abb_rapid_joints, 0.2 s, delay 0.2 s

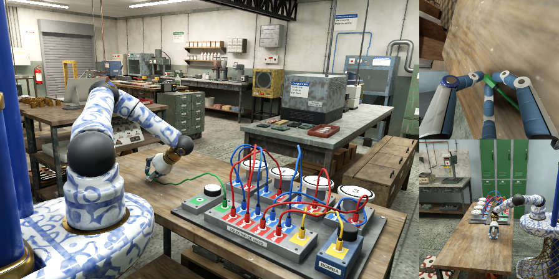R joints -59 69 -58 113 110 93 32, 454 287 883, -5 75 -66, 4 -66 -75, 17, tips 0 -20 146, 13 7 146, -13 7 146. Torso joints 572. Base. Camera -281 -651 1363, 74 62 -26, 65 -76 3
MoveAbsJ [-58.8,68.9,-58.1,112.9,110.0,93.3,32.4], vmax, fine, tool0;
g_MoveTo 16.6;
Set_thumb [0.0,-19.7,145.7];
Set_index [12.9,7.3,145.9];
Set_middle [-12.6,7.0,145.6];
Set_torso [572.3];
Set_base [0.0,0.0,0.0];

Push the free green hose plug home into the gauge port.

MoveAbsJ [-59.6,66.6,-59.4,113.6,108.3,93.2,33.4], vmax, fine, tool0;
g_MoveTo 0.4;
Set_thumb [0.0,-6.2,140.1];
Set_index [-5.7,-2.2,134.5];
Set_middle [5.9,-1.8,134.9];
Set_base [0.0,-0.2,0.0];
